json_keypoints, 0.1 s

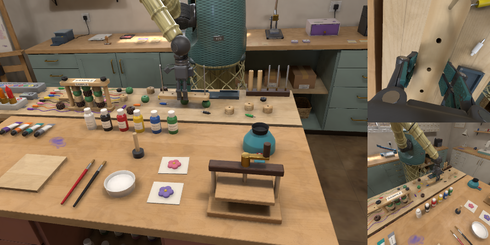R 652 -197 908, 1 -1 -100, -98 20 -1, 56. Base. Camera 1854 -112 1467, -86 -7 -51, -4 100 -7
{"arm": {"points": [650.6, -196.3, 1028.3, 688.9, -204.9, 908.8, 614.7, -189.7, 907.9]}, "base": [0.0, 0.0, 0.000]}

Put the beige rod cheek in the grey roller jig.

{"arm": {"points": [621.0, -152.3, 1029.1, 653.5, -159.5, 909.2, 588.8, -146.7, 909.0]}, "base": [0.2, 0.0, -0.001]}
